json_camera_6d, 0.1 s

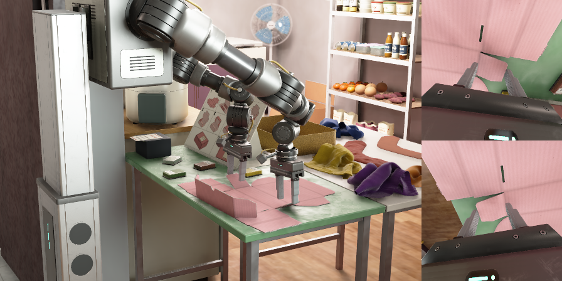R 238 176 2008, 4 98 19, -53 -14 84, 60. L 87 117 2245, -3 95 30, -53 -28 80, 60. Base. Camera 707, 0 -97 -24
{"right": {"position": [0.238, 0.176, 2.008], "rotation": [-0.847, 0.135, -0.515, -0.530, -0.135, 0.837], "gripper": 0.060}, "left": {"position": [0.087, 0.117, 2.245], "rotation": [-0.848, 0.134, -0.513, -0.529, -0.276, 0.803], "gripper": 0.060}, "base": [0.000, 0.000, 0.000]}

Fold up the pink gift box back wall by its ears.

{"right": {"position": [0.236, 0.170, 2.011], "rotation": [-0.847, 0.131, -0.514, -0.529, -0.137, 0.837], "gripper": 0.059}, "left": {"position": [0.091, 0.113, 2.240], "rotation": [-0.848, 0.133, -0.513, -0.529, -0.276, 0.802], "gripper": 0.059}, "base": [0.000, 0.000, 0.000]}
